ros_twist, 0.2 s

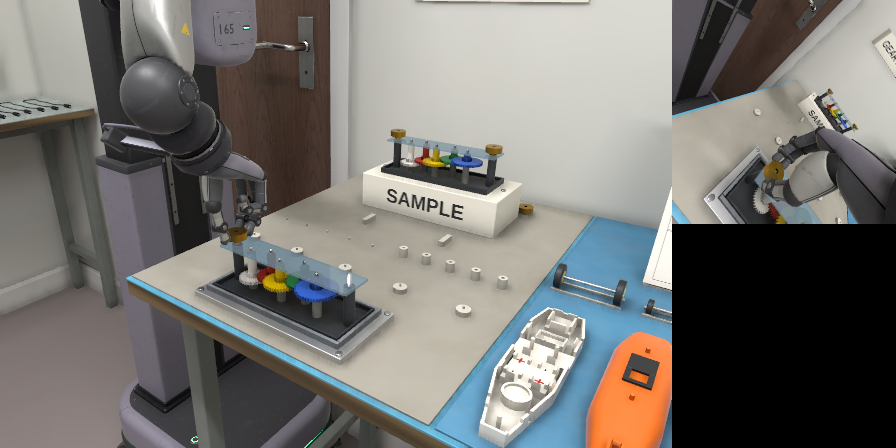R 372 -252 79, 0 0 -100, -8 100 0, 21, tips 13 21 105, 20 54 106, 5 54 106, -8 34 55. Base. Camera 822 -649 342, -55 73 -40, 80 60 0

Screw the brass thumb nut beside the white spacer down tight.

twist: {linear: {x: 0.000, y: 0.000, z: 0.000}, angular: {x: 0.00, y: 0.00, z: 0.00}}
gripper: {position: 0.004}
thumb: {thumb_x: 0.005, thumb_y: 0.062, thumb_z: -0.019}
index: {index_x: -0.004, index_y: -0.012, index_z: -0.008}
middle: {middle_x: 0.000, middle_y: -0.011, middle_z: -0.012}
ring: {ring_x: 0.000, ring_y: 0.000, ring_z: -0.009}
cmd_vel: {linear: {x: 0.000, y: 0.000}, angular: {z: 0.00}}
